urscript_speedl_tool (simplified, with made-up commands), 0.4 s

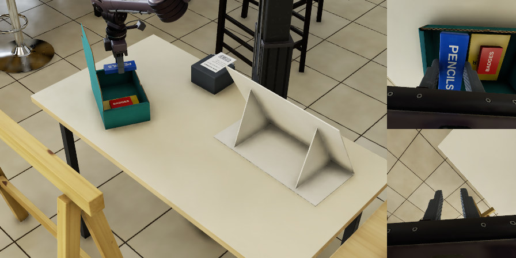R -234 1099 2041, 0 100 0, 13 0 -99, 30. L -255 1124 1670, 0 100 0, 27 0 -96, 39. Base. Camera 1240, 0 65 76, 100 0 0

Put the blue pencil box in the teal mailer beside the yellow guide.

right: speedl(in_tool([0.000, 0.000, 0.000, 0.00, 0.00, 0.00]), a=5)
right: rq_move(186)
left: speedl(in_tool([-0.009, 0.006, 0.000, 0.00, 0.00, -0.10]), a=5)
left: rq_move(176)
set_base([0.000, 0.000, 0.000])
